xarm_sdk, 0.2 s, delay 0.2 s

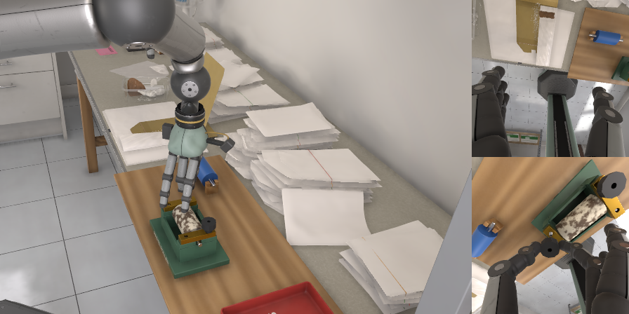R 518 -235 131, -1 -1 -100, -69 -72 1, 24, tips 0 -22 144, 23 84 142, 0 19 146, -23 84 142. L 544 133 320, 0 0 -100, 0 -100 0, 126, tips 0 76 145, 23 -74 147, 0 -74 147, -23 -74 147. Base. Camera 175 -1005 726, 43 73 -53, 88 -48 6
right.set_servo_cartesian([518.3, -235.0, 130.9, 179.4, 0.1, -44.0])
right.set_gripper_position(163)
right.move_thumb(0.0, -22.4, 144.3)
right.move_index(23.0, 83.5, 142.5)
right.move_middle(0.0, 19.4, 146.1)
right.move_ring(-23.0, 84.1, 142.2)
left.set_servo_cartesian([544.0, 133.1, 320.3, -179.9, 0.1, 0.0])
left.set_gripper_position(850)
left.move_thumb(0.0, 75.7, 144.9)
left.move_index(23.0, -74.0, 146.6)
left.move_middle(0.0, -74.0, 146.6)
left.move_ring(-23.0, -74.0, 146.6)
base.move(0.0, 0.0, 0.0)

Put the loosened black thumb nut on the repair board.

right.set_servo_cartesian([501.4, -190.5, 132.1, 179.3, -0.2, -63.0])
right.set_gripper_position(62)
right.move_thumb(0.0, -18.5, 143.2)
right.move_index(23.0, 83.4, 142.7)
right.move_middle(0.0, 13.2, 144.2)
right.move_ring(-23.0, 83.3, 142.2)
left.set_servo_cartesian([544.1, 133.3, 320.4, -179.9, 0.1, 0.0])
base.move(0.1, 0.0, 0.0)
